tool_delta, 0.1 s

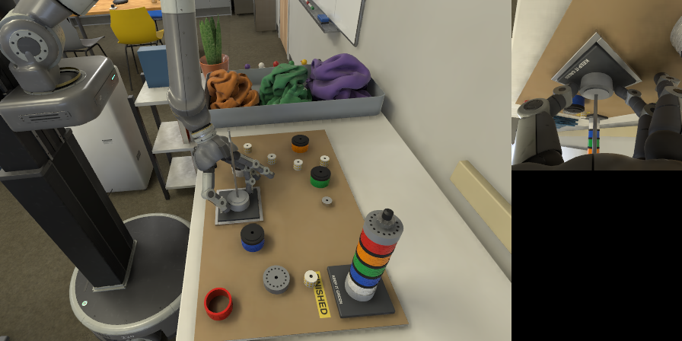R -82 576 545, 37 86 -34, 69 -1 72, 65, tips 0 -46 176, 30 104 172, 0 43 178, -30 111 168. Base. Camera 626, -3 67 75, 100 5 0

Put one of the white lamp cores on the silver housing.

R506501491500500500502t500499500i500518488m500501500r500512491 B500500500
